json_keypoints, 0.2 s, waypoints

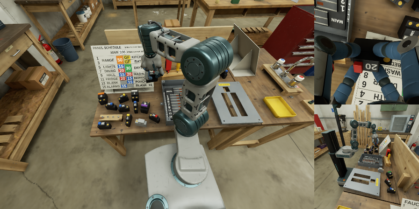R 560 90 254, 21 -7 -97, 60 79 7, 34, tips 0 -26 156, 27 0 156, 0 27 156, -27 0 156. Base. Head -9 55. Camera 11 153 736, 56 -9 -82, -16 -99 0
{"arm": {"points": [534.5, 98.2, 371.4, 543.9, 68.3, 252.4, 576.4, 111.1, 256.4], "thumb": [0.0, -26.3, 155.6], "index": [27.2, 0.0, 156.1], "middle": [0.0, 26.6, 155.8], "ring": [-27.1, 0.0, 155.9]}, "base": [0.0, 0.0, 0.000], "head": [-0.160, 0.968]}

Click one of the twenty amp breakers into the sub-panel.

{"arm": {"points": [496.1, 80.8, 415.6, 507.8, 67.9, 295.3, 534.7, 95.6, 301.3], "thumb": [0.0, -10.7, 147.9], "index": [1.7, 0.0, 142.4], "middle": [0.0, 2.4, 142.8], "ring": [-2.0, 0.0, 142.4]}, "base": [0.0, 0.0, -0.001]}
